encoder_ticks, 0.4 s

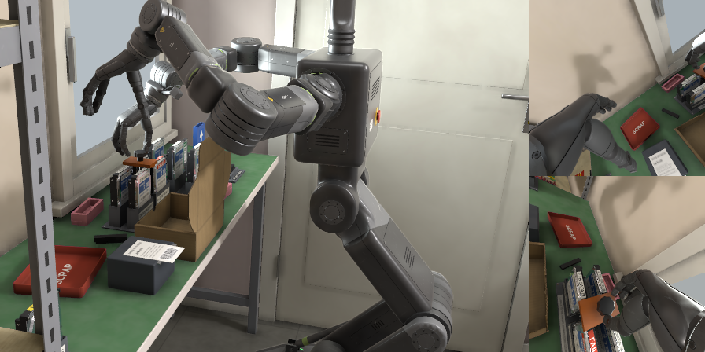R joints 95 16 -98 83 -101 48 -156, 534 65 946, 0 0 -100, 66 76 -1, 40, tips 18 18 124, 23 69 125, 2 76 126, -13 68 122, -28 71 110. L joints 124 83 -90 119 85 -87 39, 397 380 1138, 0 0 -100, -100 -7 0, 96, tips 15 12 123, 21 -106 124, 4 -106 125, -13 -107 122, -28 -104 102. Torso joints 290. Base. Camera -248 1502 1452, 26 -91 -33, -95 -29 5
3124,2227,932,2994,896,2598,277,40,18,18,124,23,69,125,2,76,126,-13,68,122,-28,71,110,3459,2996,1022,3400,3013,1060,2490,96,15,12,123,21,-106,124,4,-106,125,-13,-107,122,-28,-104,102,290,0,0,2048

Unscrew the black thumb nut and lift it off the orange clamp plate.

3116,2155,943,2893,920,2599,239,45,13,17,123,22,76,125,4,77,125,-13,76,122,-28,79,110,3459,2998,1022,3400,3014,1060,2489,96,15,12,123,21,-106,124,4,-106,125,-13,-107,122,-28,-104,102,290,0,0,2048
